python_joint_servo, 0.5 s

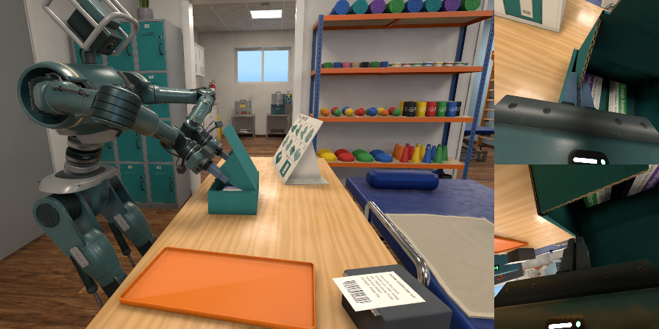R joints 87 33 -113 121 -159 81 112, 498 -109 116, 79 -3 -61, 9 99 6, 3. L joints 88 29 -114 120 24 -83 114, 495 95 118, 79 5 -62, 11 -99 5, 3. Torso joints 399. Base. Camera 656 -975 386, -10 96 -25, 100 10 -1
right.servo_j([1.515, 0.573, -1.977, 2.104, -2.771, 1.407, 1.955])
right.gripper.move(0.003)
left.servo_j([1.537, 0.509, -1.990, 2.088, 0.414, -1.448, 1.995])
left.gripper.move(0.003)
torso.move(0.399)
base.move(0.000, 0.000, 0.000)

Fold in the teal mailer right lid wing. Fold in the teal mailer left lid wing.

right.servo_j([1.851, 0.207, -2.551, 2.113, -2.855, 1.364, 2.551])
right.gripper.move(0.004)
left.servo_j([1.501, 0.501, -2.097, 2.102, 0.213, -1.459, 2.054])
left.gripper.move(0.015)
torso.move(0.397)
